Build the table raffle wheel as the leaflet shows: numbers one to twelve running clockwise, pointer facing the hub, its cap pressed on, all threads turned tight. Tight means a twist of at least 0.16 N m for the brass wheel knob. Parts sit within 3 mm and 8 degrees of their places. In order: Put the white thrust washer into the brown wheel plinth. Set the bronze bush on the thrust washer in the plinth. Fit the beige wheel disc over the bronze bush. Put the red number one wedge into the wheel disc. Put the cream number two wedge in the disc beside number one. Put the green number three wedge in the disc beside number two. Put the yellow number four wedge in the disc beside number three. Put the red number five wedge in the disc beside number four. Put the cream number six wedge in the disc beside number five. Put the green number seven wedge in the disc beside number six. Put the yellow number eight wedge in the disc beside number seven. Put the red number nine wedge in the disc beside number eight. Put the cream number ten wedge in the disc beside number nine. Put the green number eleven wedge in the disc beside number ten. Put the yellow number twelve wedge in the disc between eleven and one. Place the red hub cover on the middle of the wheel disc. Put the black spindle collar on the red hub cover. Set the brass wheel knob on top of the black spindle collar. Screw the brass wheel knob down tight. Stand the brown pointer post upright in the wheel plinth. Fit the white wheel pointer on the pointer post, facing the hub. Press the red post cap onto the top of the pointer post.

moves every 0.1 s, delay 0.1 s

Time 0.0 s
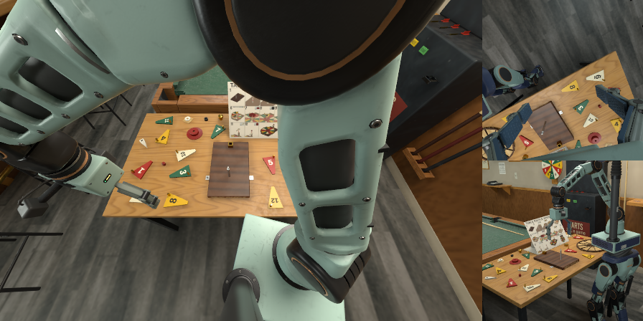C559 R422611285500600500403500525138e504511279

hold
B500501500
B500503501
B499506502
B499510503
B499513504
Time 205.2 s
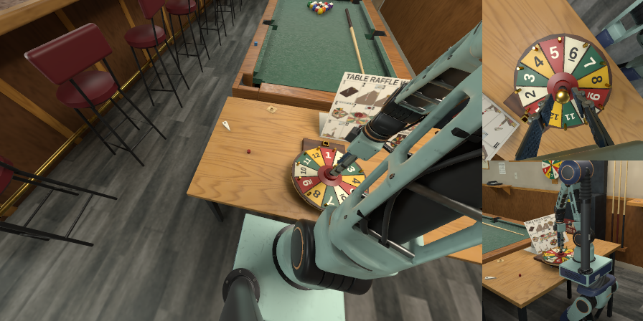C559 R587633321500600501436500423046e544503273

R500500500499482500500
R500500500500489500500
R500500500
hold
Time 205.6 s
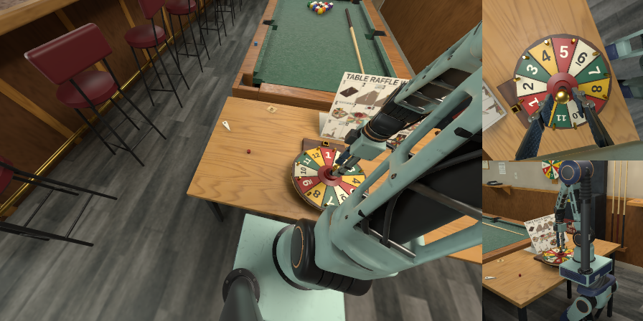C559 R587633320500600500457500410046e545503273

R500500500500500500472
hold
R500500500
hold
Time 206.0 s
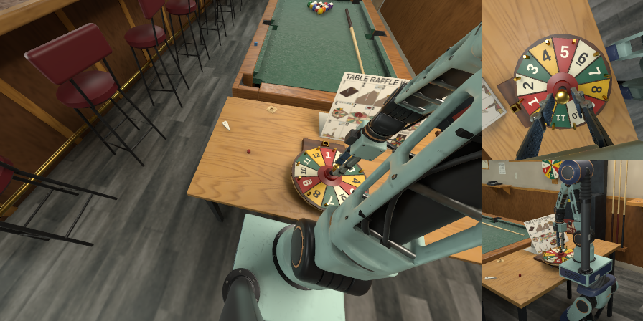C559 R587633320500600500457500410036e545503273

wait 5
R499501500
hold
hold
R500501500500514500500
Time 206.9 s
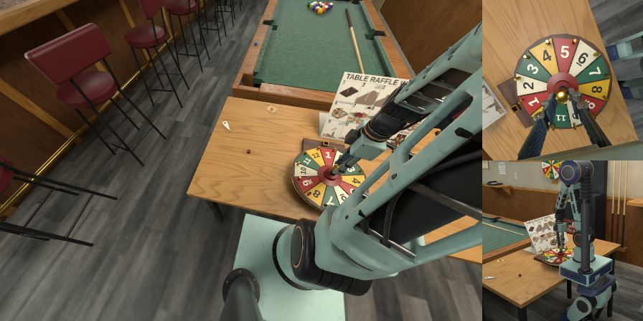C559 R587633321500600500457500410030e545503273

R500501500500529500500
R500501500500541500500
R499501500500550500500
R499501499500555500500e494501505
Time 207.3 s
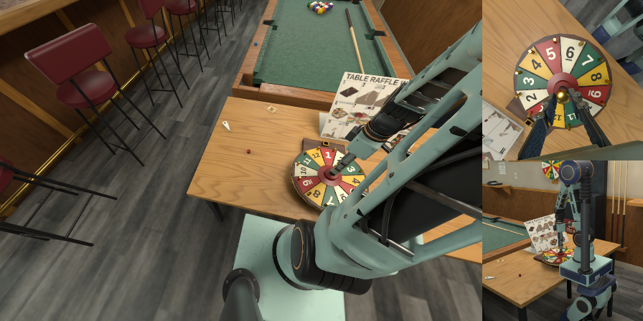C559 R587633321500600500420500440030e544503273

R500501499501555500500
R500501500500554500500
R500501500500554500500
R499501500500555500500
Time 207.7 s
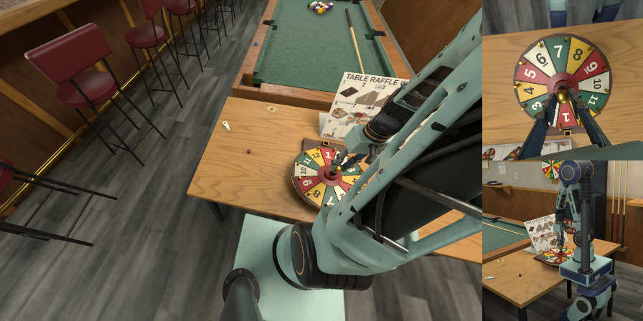C559 R587633321500600500402500519030e542504275

R500501499500554500500
R500501499500555500500
R500501500500555500500e492502507
R500501500500554500500
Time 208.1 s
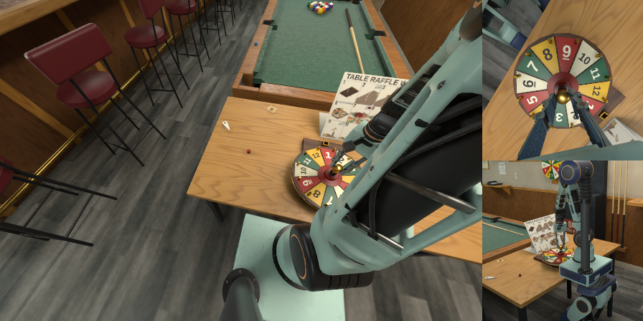C559 R587633321500600500447500585030e540504277

R499501500500554500500
R500501500500555500500
R500501500500554500500
R500501500500553499500e486503510
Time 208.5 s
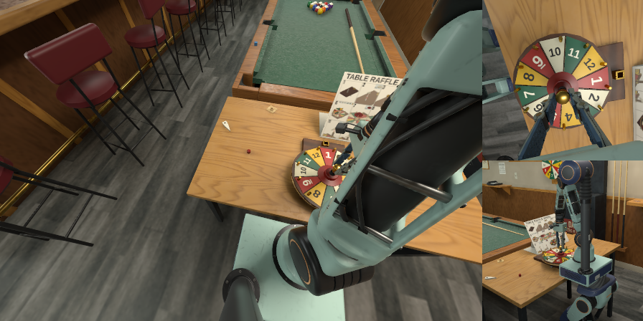C559 R587633321500600500528500596030e537505280

R500501500500554499500
R500501500501554499500
R500500500501554499500e482507515
R500500500500554500500
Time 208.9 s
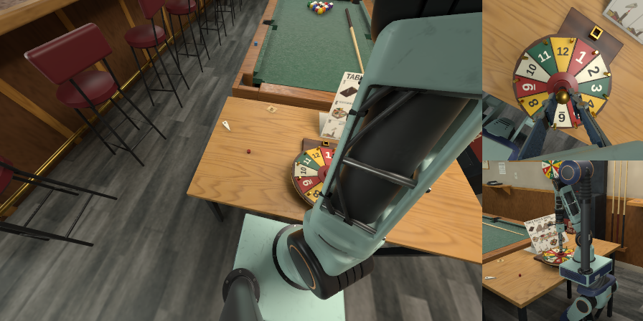C559 R587633321500600500589500545030e531507285

R500500500500554500500
R500500500500553499500
R500500500500554499500
R500500500500554500500
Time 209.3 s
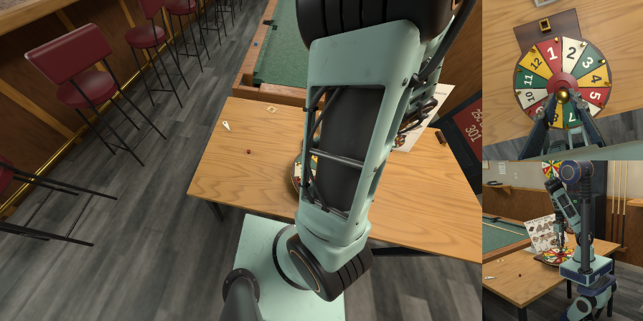C559 R587634320500600500594500465030e522512293

R500500500500553500500
R500500500500545500500
R500500500500534500500e483521520
R500500500500520500500
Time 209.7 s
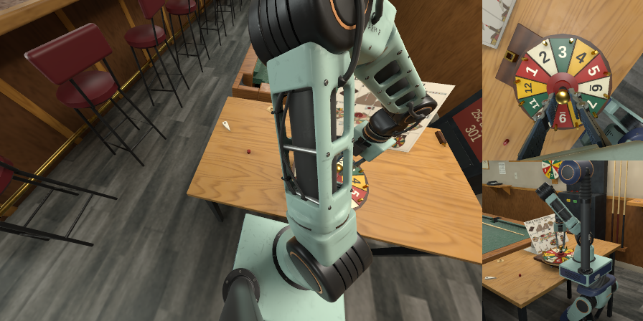C559 R587634321500600500546501411030e513520303

hold
hold
R500500500500499499513
hold
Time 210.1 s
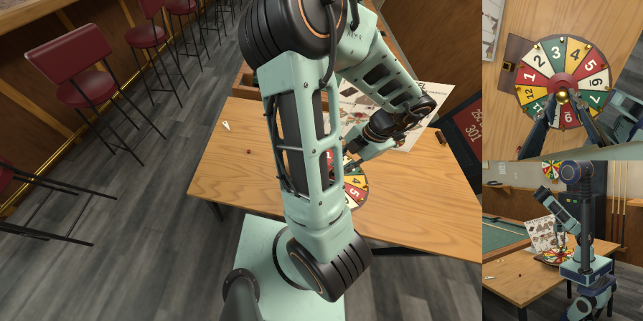C559 R587634321500600500536500407030e511524306

R500500500500500500500
hold
hold
hold
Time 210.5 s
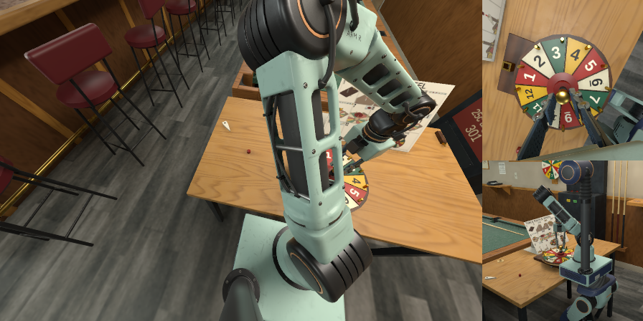C559 R587634321500600500536500407039e510524306

hold
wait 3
R500500500500486500500
R500500500500470500500
R500500499499457500500
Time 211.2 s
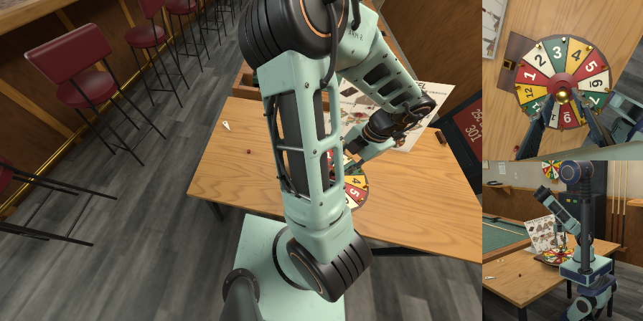C559 R587634321500600500544500410044e511522305

R500500500499448500500
R500500500500445500500
R500500500500443500500
R500500500499443500500
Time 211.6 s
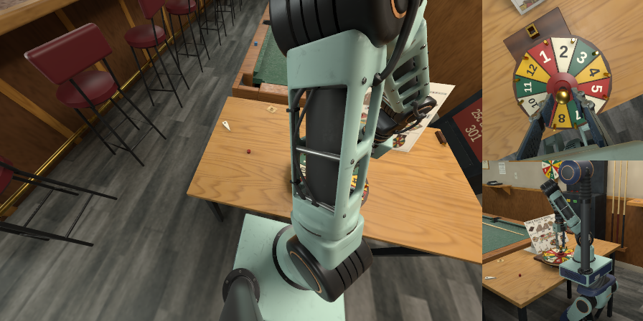C559 R587634320500600500593500464044e519514296

R500499500499444500500
R500500500500445500500
R500500500500444500500
R500500500500444500500
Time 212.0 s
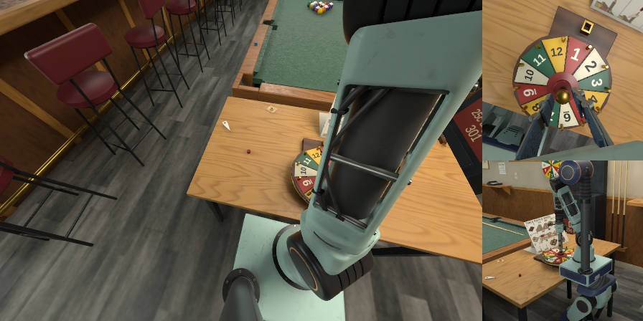C559 R587634321500600500587500549044e529508286

R500500500500444501500
R500500500499445501500
R500500500500444500500
R500500500500444500500e507498493
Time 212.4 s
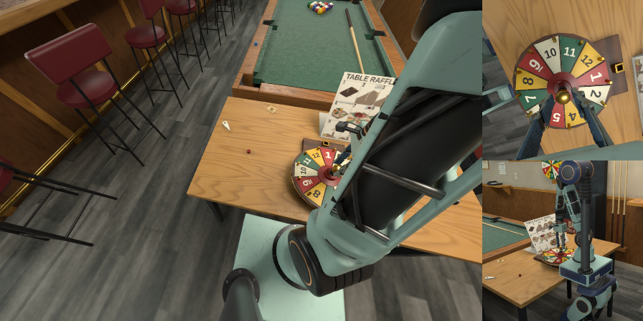C559 R587634321500600500520500598044e536505280

R500500499500445500500
R500500500500444500500
R500500500500444500500
R500500500499444500500
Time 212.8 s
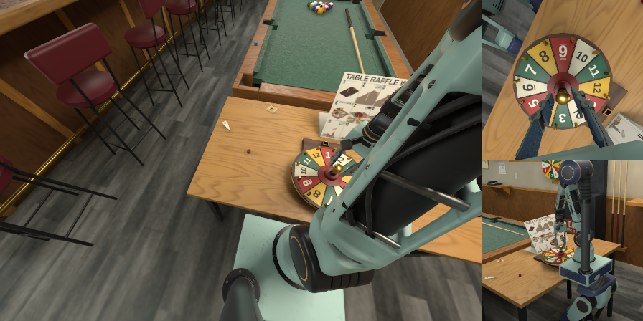C559 R587633320500600501438500578044e539504277

R499500500499444500500
R500500500500444500500
R500500500500444500500
R500500500500443500500
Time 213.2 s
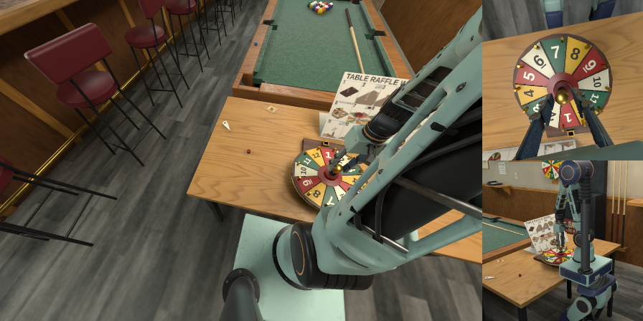C559 R587633321500600500400500504044e542504275

R500500500500446500500
R500500500500454500500
R500500500500464500474
R500500500500479500500
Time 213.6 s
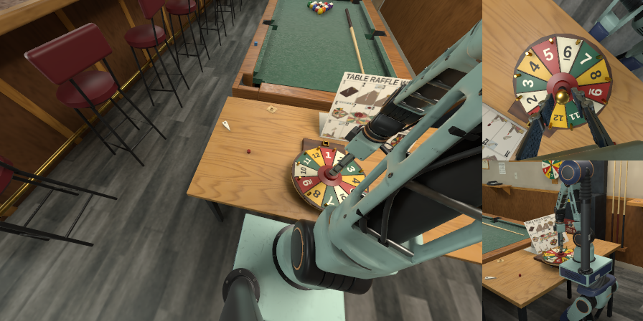C559 R587633320500600501427500431044e544503273

hold
hold
hold
hold
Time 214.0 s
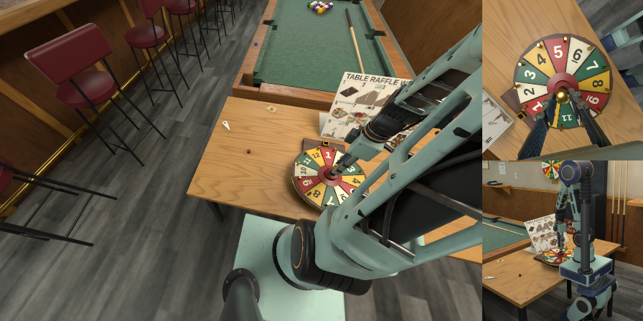C559 R587633321500600501442501419031e544503273

hold
hold
R499501500499514500500
R499501500499530500500e495500505
R499501499500543500500
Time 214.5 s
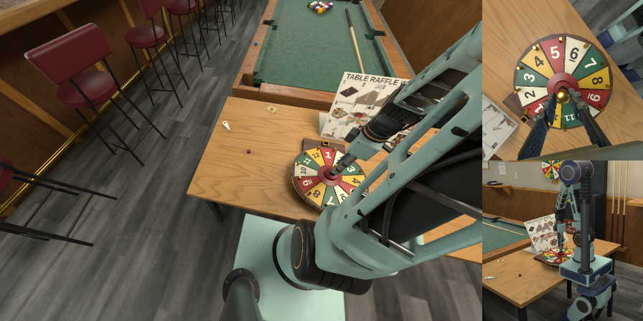C559 R587633321501600500430500428030e544503273

R499500499500553500500
R499500499500556500500
R499500499501557500500
R499500499501557500500
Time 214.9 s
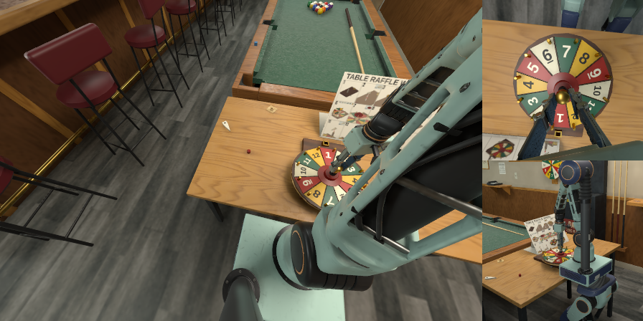C559 R587633320500600500400500500030e542504275

R499500500500556500500
R499500500500557501500e492502508
R499500499500558501500
R499500499500557500500
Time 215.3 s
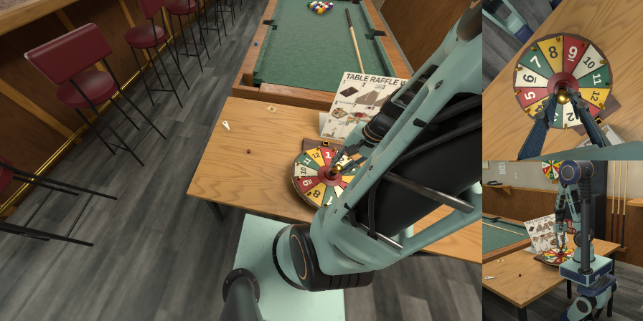C559 R587634321500600500435500576030e540504277

R499500499500556500500
R499500500500557500500
R499500500501557500500
R499500499501557500500
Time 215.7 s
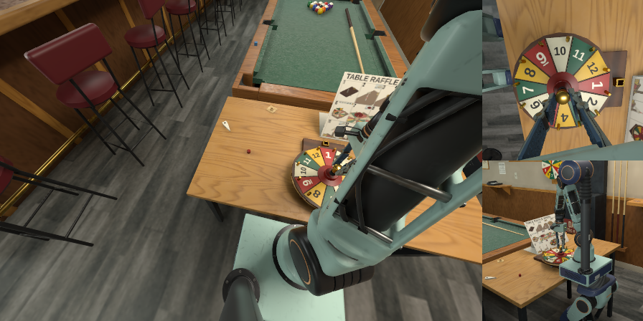C559 R587634321500600500515500599030e536505280

R499500500501557500500e485505513
R500500500501556500500
R500499500500556500500
R500499500500557499500
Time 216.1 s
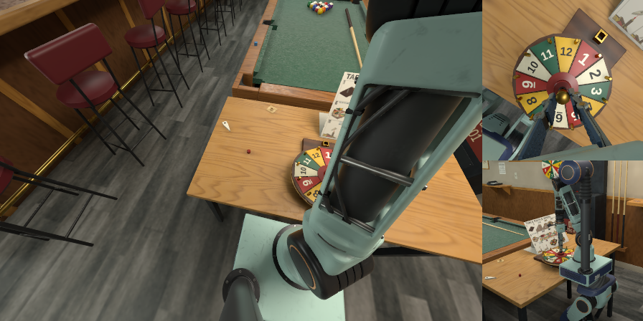C559 R587634320499600500585500552030e530507285

R499499500500556499500
R500499500500556499500
R500499500500557499500
R500499500500556499500
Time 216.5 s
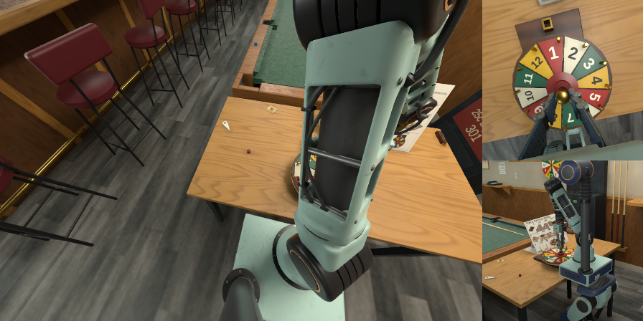C559 R587634320500600500595501469030e522512294

R500499500500555499500
R500499500500547500500
R500499500500536500500
R500499500500519500500
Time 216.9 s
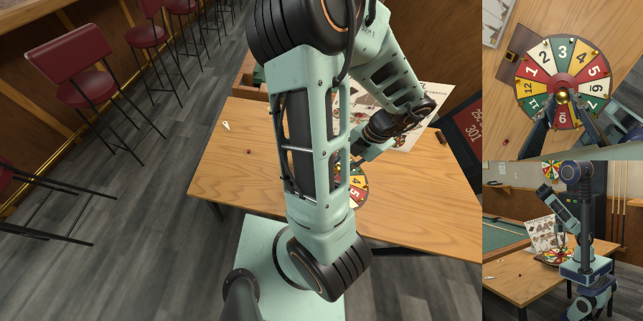C559 R587634320500600500547500412030e513521304

R500499500500506500500
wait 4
R500498500
hold
hold
R500498500500500500513
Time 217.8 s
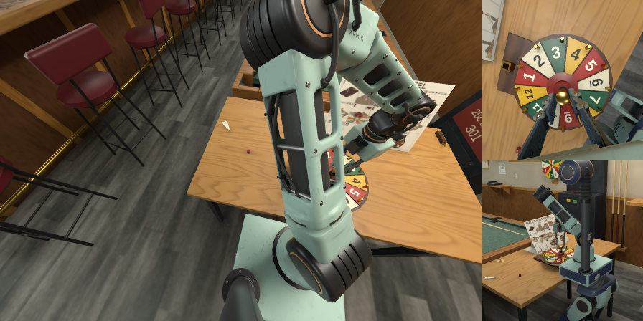C559 R587634320500600500537500407030e511523306

hold
hold
hold
hold
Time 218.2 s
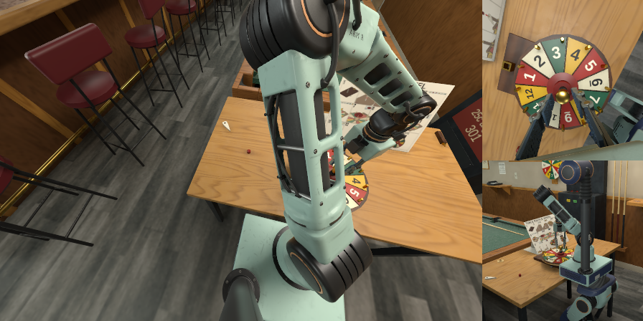C559 R587634321500600500537500407044e511523306

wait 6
R500501500
hold
hold
hold
R500500500500485500500
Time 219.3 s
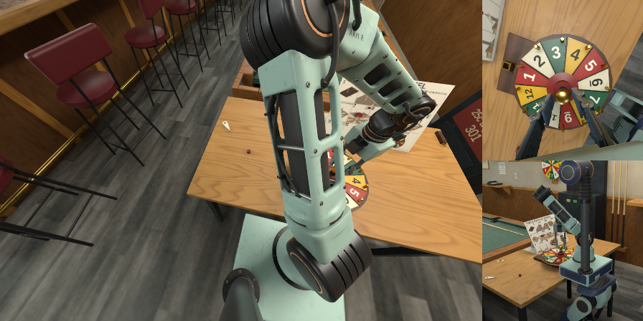C559 R587634321500600500537500407044e511523306

R500500500500469500500
R500500499500456500500
R500500499499448499500
R500500499499445499500
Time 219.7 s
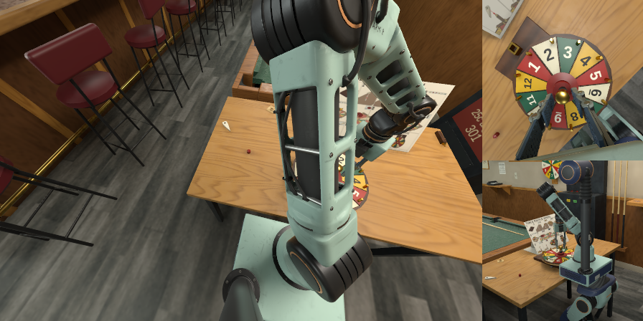C559 R587634321499600500571501430044e515518301

R500500500500444500500
R500500500500444501500
R500499500499444500500
R500499501500444500500
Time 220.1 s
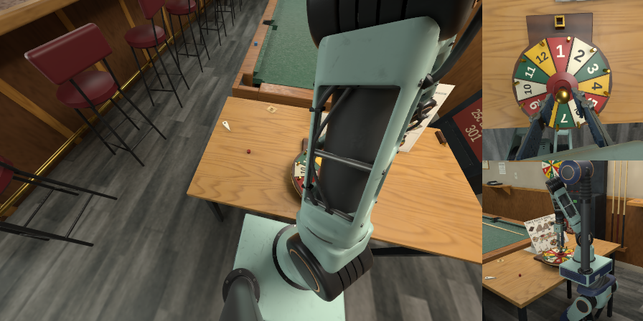C559 R587634320500600500600500508044e525510291

R500500500500444500500
R501500500500444500500
R500500500500443500500
R500500500499445500500
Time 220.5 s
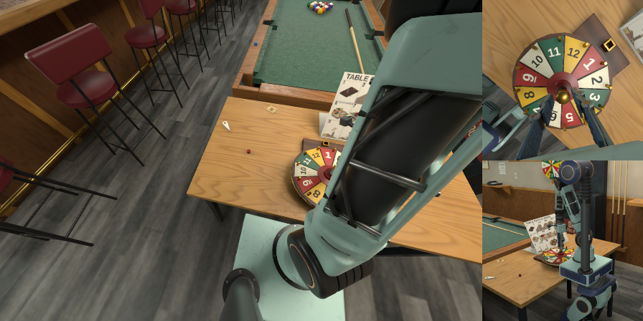C559 R587634321500600500557500582044e533506283

R499500500499443500500
R500500500500443500500
R500500500500444501500
R500500500499445501500
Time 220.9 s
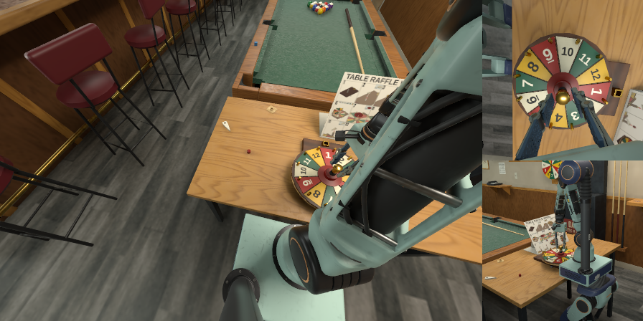C559 R587634320501600500474500597044e538504278

R500501500499443500500e504500497
R500500500500443500500
R499500500500444500500
R500500500500444500500
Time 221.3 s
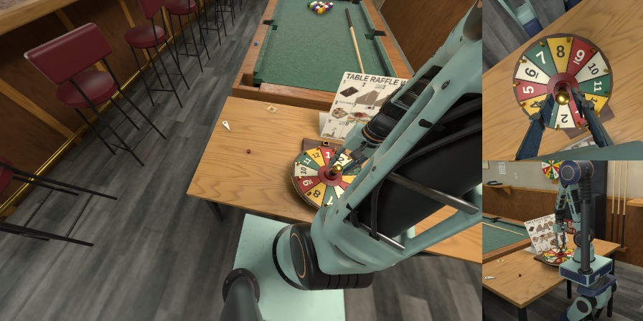C559 R587634320500600500410500543044e541504276

R500500499500443500500
R500500500500444500500
R500500500500445500500
R500500500499453500500
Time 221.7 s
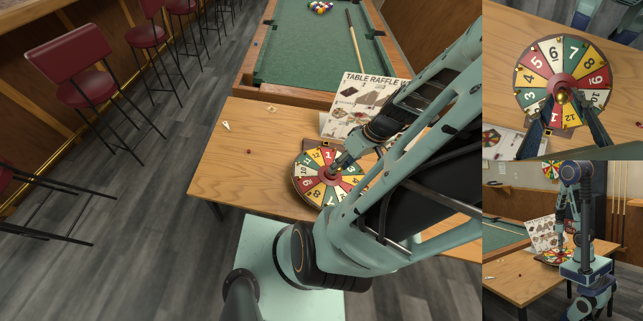C559 R587634320500600501409500460044e543503274

R500500500499464500474
R500500500500480500500
R500500500
R500500500500499500500
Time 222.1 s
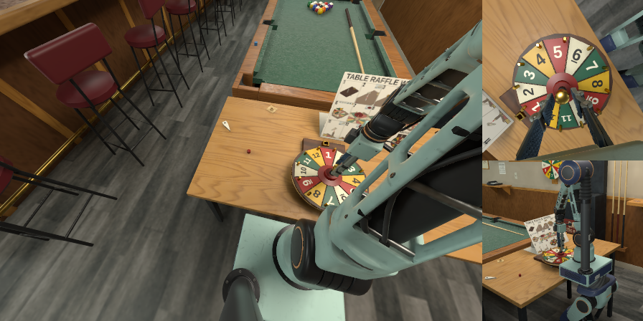C559 R587634320500600500443500418037e544503273

hold
hold
hold
hold
R499501499500515500500
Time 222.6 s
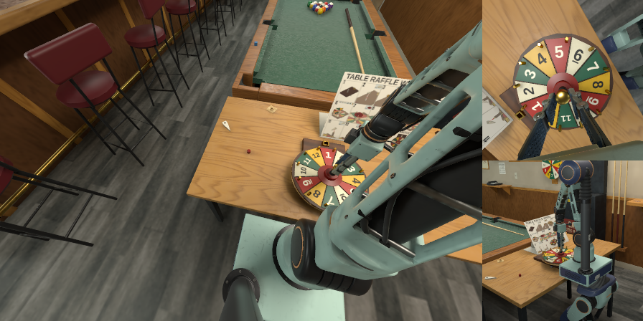C559 R587634321500600500444500417030e544503273

R499501499500531500500
R499500499500544500500e495500505
R499500499500553500500
R499500499500557500500
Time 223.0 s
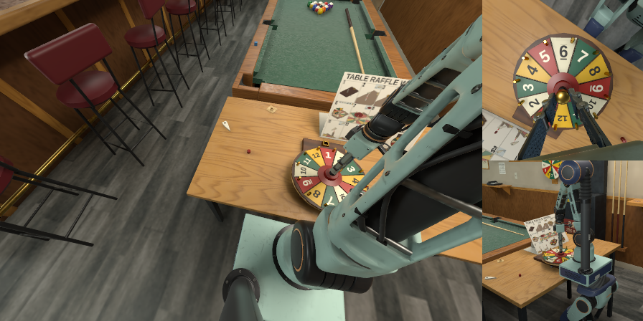C559 R587634320500600500410500456030e543504274

R499500499500557500500
R499500499501558500500
R499500499501557500500
R499500499500557500500
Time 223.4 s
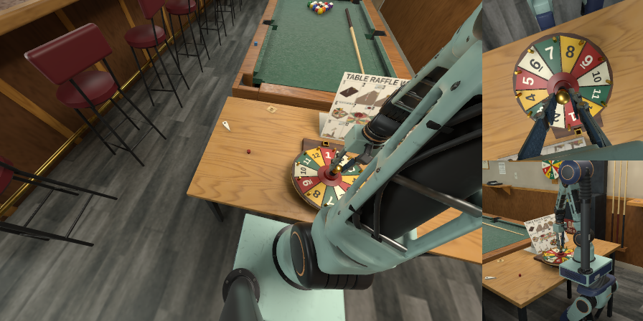C559 R587634321500600501408500539030e542504276

R499500499500558501500
R499500499500557501500e491503508
R499500499500557500500
R499500499500558500500
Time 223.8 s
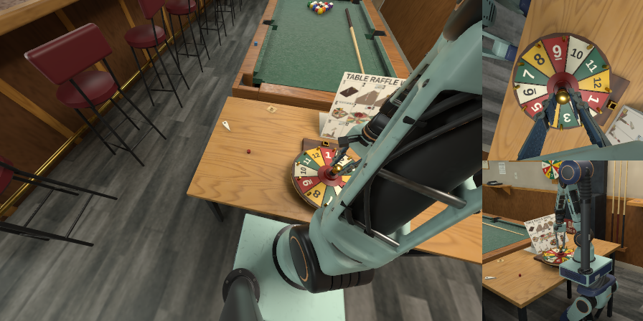C559 R587634320500600500470500596030e539504278

R499500499500558500500
R499500499501558500500
R499500499501559500500e485504512
R499500499501558500500
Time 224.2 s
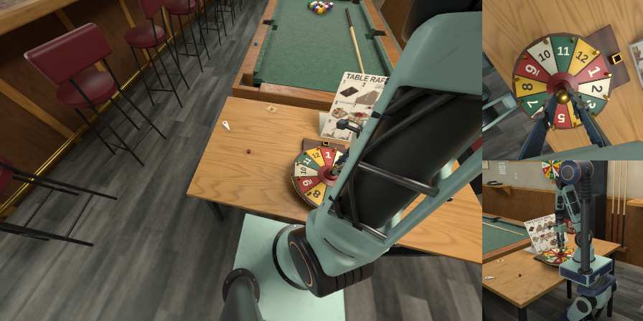C559 R587634320500600500555500584030e534506282

R499499499500557500500
R499499499500558500500
R499499499500558499500
R500499499500557499500
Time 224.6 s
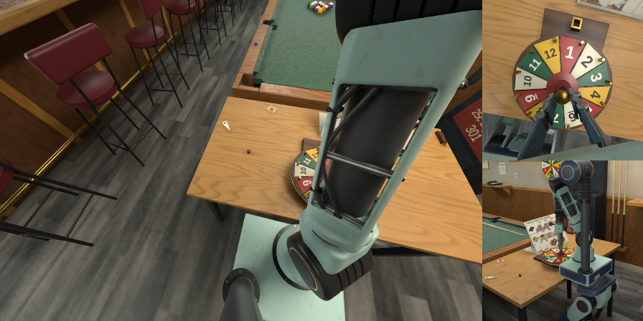C559 R587634320500600500599500513030e527509289

R500499499500558499500
R500499499500557500500
R500499500500557500500
R500499500500547500500
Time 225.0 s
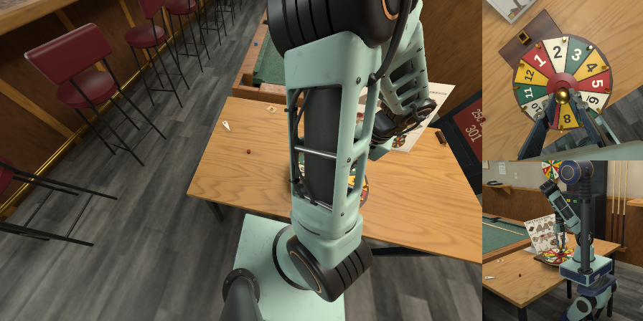C559 R587634320500600501574501432030e517516298

R500499500500537500500
R500499500500521500500
hold
hold
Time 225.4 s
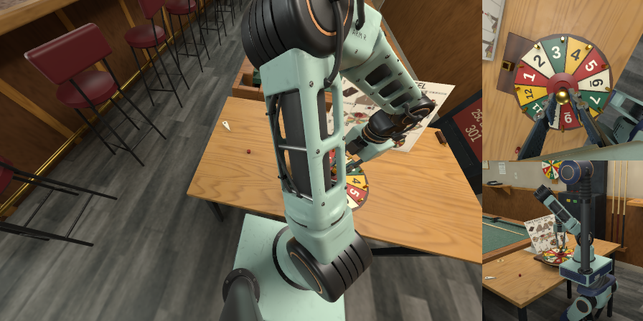C559 R587634320500600500536500407030e511523306

hold
hold
R500498500
hold
hold
R500498500500500500513
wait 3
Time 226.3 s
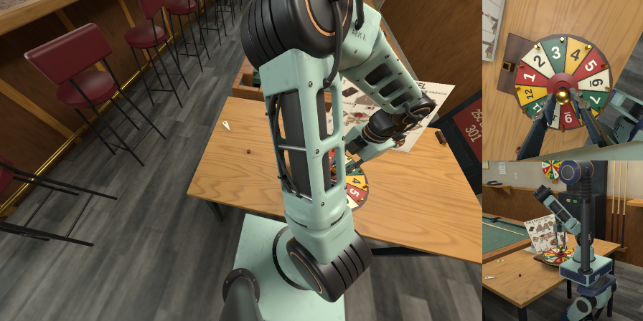C559 R587634321500600500536500407041e511523306

hold
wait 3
R500501499
hold
hold
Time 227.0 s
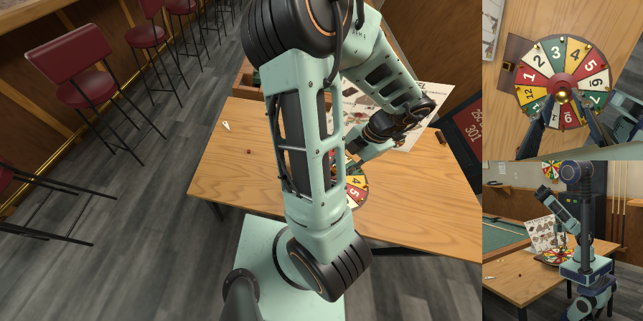C559 R587634320500600500536500407044e511523306

hold
R500500501500485500500
R500500500499469500500
R500500499499457500500
R500500500500448500500
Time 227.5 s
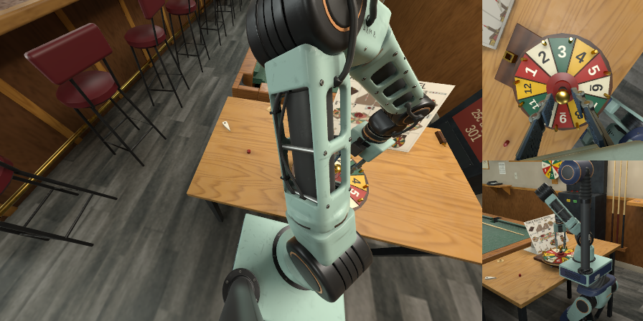C559 R587634320500600500557500418044e514520303

R500500500500445500500
R500500500500442500500
R500500500500443500500
R500500500500443500500
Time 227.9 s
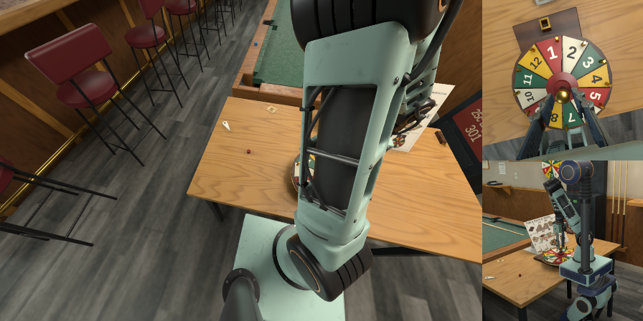C559 R587634320500600500599500487044e523511293

R499500500499444500500
R500499500499442500500
R500499500500443500500
R500500500500444500500
